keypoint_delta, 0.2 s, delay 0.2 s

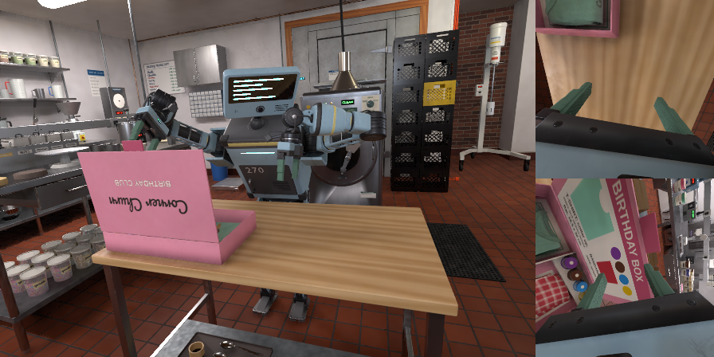R -399 92 921, -16 63 -76, -26 -77 -59, 66. L 54 253 1045, -14 98 -14, 47 19 86, 110. Base. Camera 436, -2 24 97, 100 7 0

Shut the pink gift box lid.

R501495488501501501501501501 L499500500501499500501500500 B500500500
